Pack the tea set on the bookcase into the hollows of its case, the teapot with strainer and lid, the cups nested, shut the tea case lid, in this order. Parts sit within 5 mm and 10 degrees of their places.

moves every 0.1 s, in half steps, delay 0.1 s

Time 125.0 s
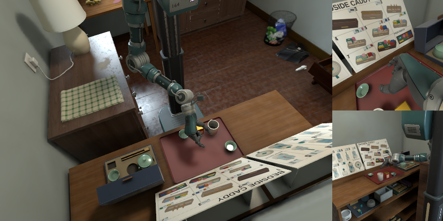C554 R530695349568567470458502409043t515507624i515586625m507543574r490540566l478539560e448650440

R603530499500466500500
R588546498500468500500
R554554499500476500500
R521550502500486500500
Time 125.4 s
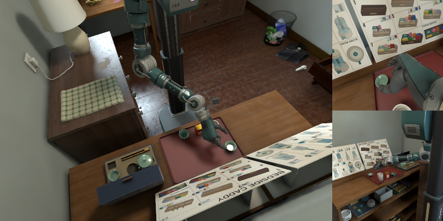C554 R550701349573567486480501402043t515507624i515586625m507543574r490540566l478539560e458647430

R503532504
hold
hold
hold
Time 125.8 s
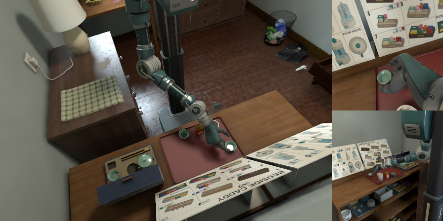C554 R551707349574566488484501401043t515507624i515586625m507543574r490540566l478539560e460647430

hold
hold
R509512495498500499500
R516526490
R520532492
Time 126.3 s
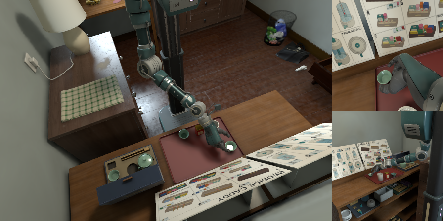C554 R552708348574566488484501401043t515507624i515586625m507543574r490540566l478539560e461647430

R513528495
R506518501
hold
hold
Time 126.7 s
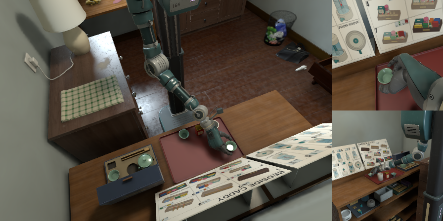C554 R555713347574566488484500401043t515507624i515586625m507543574r490540566l478539560e470647430

Rt500502500i500496500
Rt500504500i500494500
Rt500504500
Rt500504500i500495500
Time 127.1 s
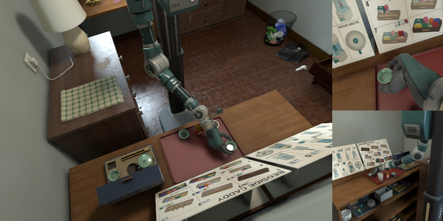C554 R555713347574566488484500401037t515510624i515581625m507543574r490540566l478539560e470647430

Rt499504500i500495500
Rt500504500i500495500
Rt500499500i500499500
Rt501503500i501496500m500500499r500500499l501500499
Rm500500497r500500497l501501498
